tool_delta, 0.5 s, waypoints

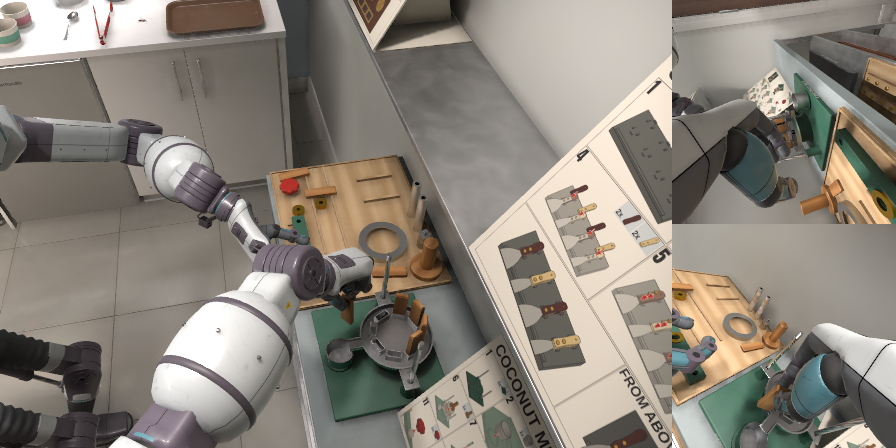R 35 843 541, 8 100 1, 77 -7 63, 0, tips 21 44 153, 25 69 155, 9 55 79. L -55 886 687, 89 42 19, -21 0 98, 34, tips 21 -31 153, 30 -85 154, 6 -85 154. Base. Camera 1027, 1 76 65, 100 -2 0

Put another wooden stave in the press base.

R432507510498509443500t501511497i502489496m500500500 L492628548500564500501t500500500i500499500m500500500 B500500500
